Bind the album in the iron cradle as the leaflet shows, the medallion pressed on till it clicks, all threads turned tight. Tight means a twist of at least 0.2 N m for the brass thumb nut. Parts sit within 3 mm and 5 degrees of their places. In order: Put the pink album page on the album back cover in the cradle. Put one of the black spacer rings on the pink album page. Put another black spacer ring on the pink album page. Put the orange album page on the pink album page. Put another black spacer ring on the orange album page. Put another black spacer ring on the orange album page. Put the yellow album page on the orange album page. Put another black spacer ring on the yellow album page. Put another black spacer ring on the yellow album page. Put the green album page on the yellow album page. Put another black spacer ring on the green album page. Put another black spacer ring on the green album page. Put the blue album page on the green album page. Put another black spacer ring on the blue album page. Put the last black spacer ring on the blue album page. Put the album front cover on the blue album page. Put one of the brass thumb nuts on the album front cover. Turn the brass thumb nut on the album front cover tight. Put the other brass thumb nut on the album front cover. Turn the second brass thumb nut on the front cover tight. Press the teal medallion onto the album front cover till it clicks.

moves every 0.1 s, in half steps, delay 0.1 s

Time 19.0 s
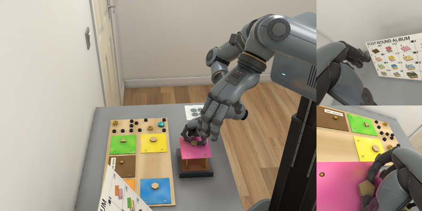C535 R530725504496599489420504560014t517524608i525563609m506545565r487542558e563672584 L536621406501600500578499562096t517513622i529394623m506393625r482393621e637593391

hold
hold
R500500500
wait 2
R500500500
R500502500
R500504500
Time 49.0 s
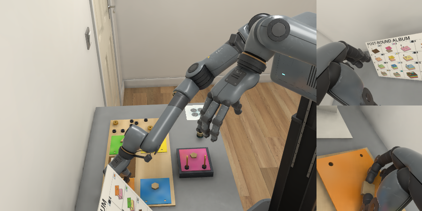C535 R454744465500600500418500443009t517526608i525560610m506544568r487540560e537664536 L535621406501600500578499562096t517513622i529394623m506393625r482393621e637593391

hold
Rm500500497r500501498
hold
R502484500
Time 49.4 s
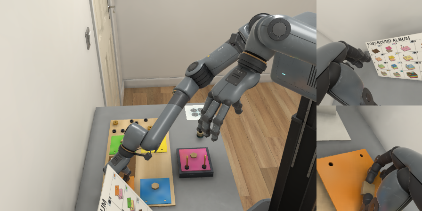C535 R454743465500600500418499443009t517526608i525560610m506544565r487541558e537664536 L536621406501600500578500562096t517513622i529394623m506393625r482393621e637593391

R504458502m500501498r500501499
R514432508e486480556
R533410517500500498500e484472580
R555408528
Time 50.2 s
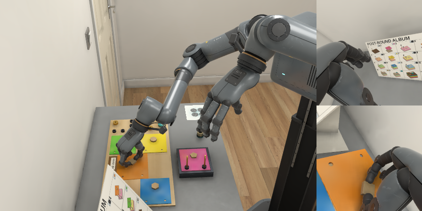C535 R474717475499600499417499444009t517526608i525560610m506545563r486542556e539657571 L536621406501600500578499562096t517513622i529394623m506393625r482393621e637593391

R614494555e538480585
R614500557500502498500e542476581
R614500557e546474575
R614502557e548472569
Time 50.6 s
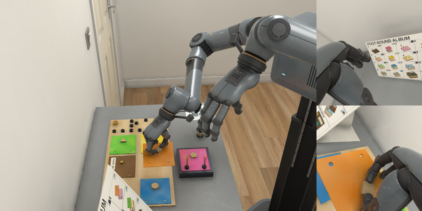C535 R498715487499600499417498445009t517526608i525560610m506545563r486542556e548652589 L536621406501600500578499562096t517513622i529394623m506393625r482393621e637593391

R612502557e550470563
R608508555500502498500e552474557
R597518549e549482547
R573528536e541496531
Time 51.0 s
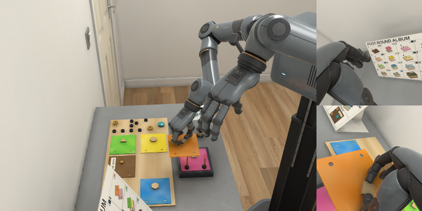C535 R522717499499600499416498445009t517526608i525560610m506545563r486542556e559647601 L536621406501600500578499562096t517513622i529394623m506393625r482393621e637593391

R539534517e526512511
R512530506e512514500
R500516502
hold
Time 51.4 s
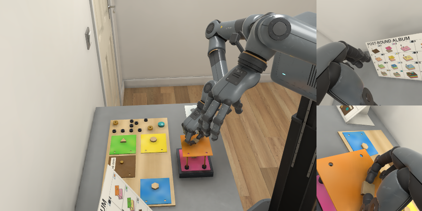C535 R529723503499600499416499445009t517526608i525560610m506545563r486542556e563649603 L536621406501600500578500562096t517513622i529394623m506393625r482393621e637593391

hold
hold
hold
R496500496
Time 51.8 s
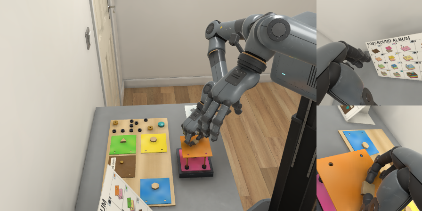C535 R529723503500600499416499445009t517526608i525560610m506545563r486542556e563649603 L536621406501600500578500562096t517513622i529394623m506393625r482393621e637593391

R492500494
R494502496
R498504498t502503498i499490494r500501500
R502504500
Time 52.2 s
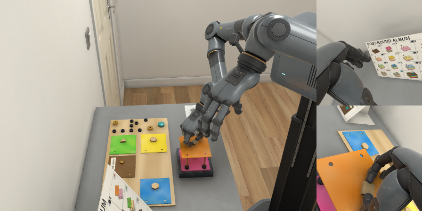C535 R528723502500600499416499445009t517526608i525560610m506545563r486542556e562650602 L536621406501600500578499562096t517513622i529394623m506393625r482393621e637593391

R502504500
R500506500498500500500
R500508500
R500510500
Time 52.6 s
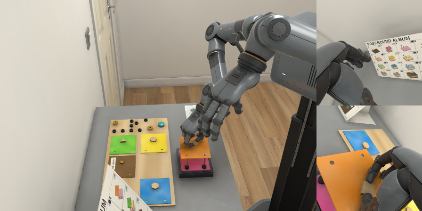C535 R528724502500600498416499445009t518526608i525560610m506545563r486543556e563650602 L536621406501600500578500562096t517513622i529394623m506393625r482393621e637593391

R500508500
R500504500
hold
hold
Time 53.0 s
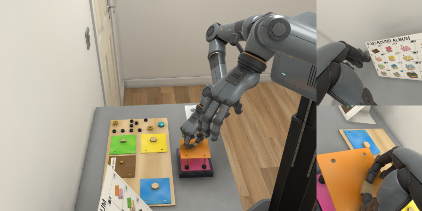C535 R528726502500600498416499445009t518526609i525559610m506545563r486543556e563651602 L536621406501600500578500562096t517513622i529394623m506393625r482393621e637593391

R500496500
R500492500
R500490500
R500488500
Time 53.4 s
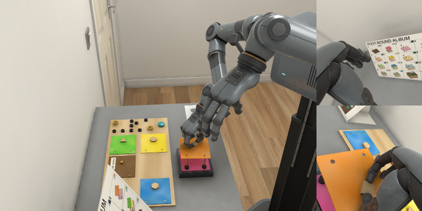C535 R528725502500600498416499445009t518526609i525559610m506545563r486543556e563650602 L536621406501600500578499562096t517513622i529394623m506393625r482393621e637593391

R500486500
R500488500
hold
R500498500
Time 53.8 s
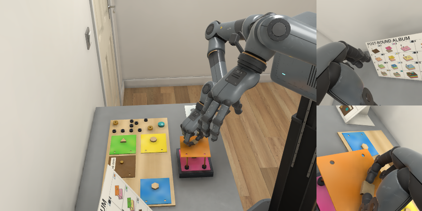C535 R528722502500600498416499445009t518526609i525559610m506545563r486543556e563649602 L536621406501600500578499562096t517513622i529394623m506393625r482393621e637593391

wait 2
R499488522502494500500
R497482540504488500500
R499494542
R499510534
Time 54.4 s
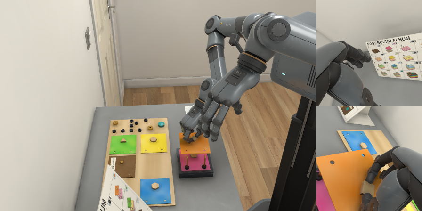C535 R528720507500600500419500441009t518526609i525559610m506545563r486543556e563639606 L536621406501600500578499562096t517513622i529394623m506393625r482393621e637593391

R499510520500498500500
R500504506
hold
hold
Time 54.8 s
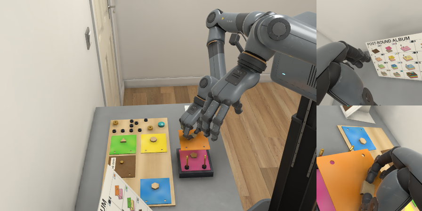C535 R527722511500600500420500440009t518526609i525559610m506545563r486543556e564638607 L536621406501600500578500562096t517513622i529394623m506393625r482393621e637593391

R503500482
R507500466
R507502462t499503497e485538478
R505506468
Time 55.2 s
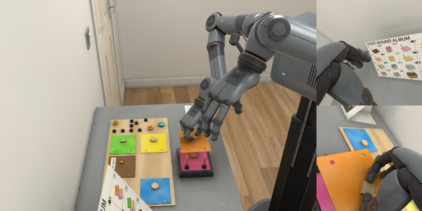C535 R528722506500600500420500440009t518526609i525559610m506545563r486543556e562644604 L536621406501600500578500562096t517513622i529394623m506393625r482393621e637593391

R501504480
hold
R502500502
R502500502
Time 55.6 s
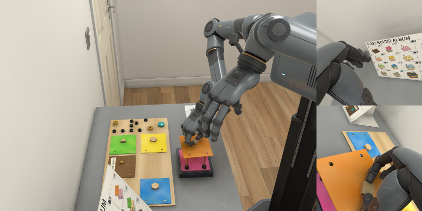C535 R529723503500600500420500440009t517526608i525559610m506545563r486543556e561646603 L536621406501600500578499562096t517513622i529394623m506393625r482393621e637593391

hold
hold
R496500496498506500500
R492502494496510500500
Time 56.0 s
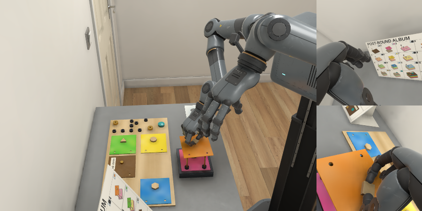C535 R529723503500600500420500441009t517526608i525559610m506545563r486543556e562647603 L536621406501600500578499562096t517513622i529394623m506393625r482393621e637593391

hold
R498502500
R500504500
R502508500
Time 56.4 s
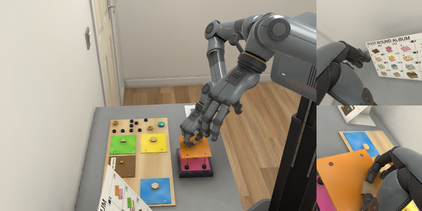C535 R528723502500600498417499444009t517526608i525559610m506545563r486543556e562649602 L536621406501600500578500562096t517513622i529394623m506393625r482393621e637593391

R502508500
R500508500
R500508500
R500508500
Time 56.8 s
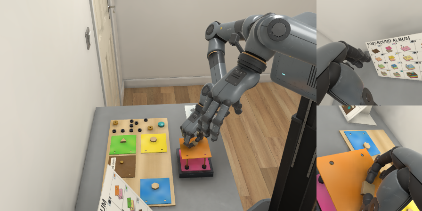C535 R528725502500600498417499444009t517526608i525559610m506545563r486543556e563650602 L536621406501600500578499562096t517513622i529394623m506393625r482393621e637593391

hold
hold
Rt501503499
hold
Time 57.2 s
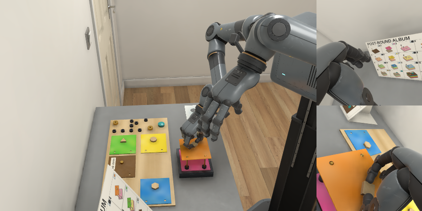C535 R528726502500600498417499444009t517526608i525559610m506545563r486543556e563651602 L536621406501600500578499562096t517513622i529394623m506393625r482393621e637593391

hold
R502500500500502500500
R502502502
R502506502
